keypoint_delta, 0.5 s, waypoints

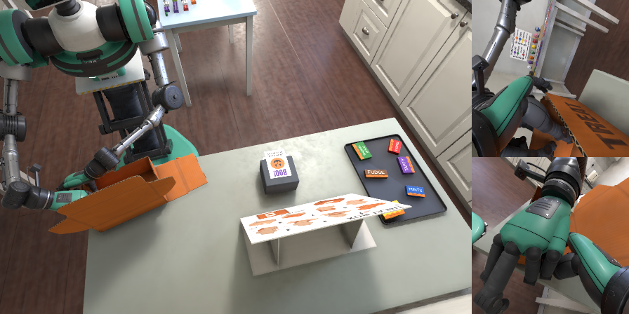R -541 874 334, 7 100 -1, 98 -6 21, 14, tips 7 38 124, 22 65 123, 6 69 123, -11 44 57, -22 42 51. L -594 879 368, -24 82 -52, 97 21 -12, 96, tips 25 21 120, 24 -95 126, 6 -94 125, -10 -40 63, -22 -39 57. Base. Camera 927, -3 86 52, 100 4 0

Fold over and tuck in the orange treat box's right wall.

R502504501517500508490501502t510526489i501503500m500501500r500499500l501500500 L508509503474497500506497503t491477506i500500500m500500500r500500499l501500499 B500500500
